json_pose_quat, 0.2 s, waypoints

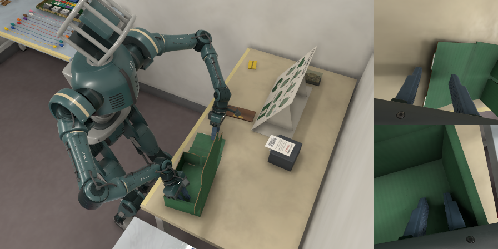R 474 -147 28, 47 -1 -88, 11 -99 7, 26. L 422 215 33, 5 -39 -92, 15 -91 39, 45. Base. Camera 879 -731 1361, -35 54 -77, 86 51 -4
{"right": {"position": [0.474, -0.147, 0.028], "rotation": [0.022, 0.968, 0.064, 0.242], "gripper": 0.026}, "left": {"position": [0.422, 0.215, 0.033], "rotation": [0.200, 0.977, 0.078, 0.011], "gripper": 0.045}, "base": [0.000, 0.000, 0.000]}

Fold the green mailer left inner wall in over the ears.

{"right": {"position": [0.475, -0.148, 0.024], "rotation": [0.016, 0.967, 0.063, 0.245]}, "left": {"position": [0.425, 0.198, 0.028], "rotation": [0.230, 0.970, 0.077, 0.016], "gripper": 0.036}}
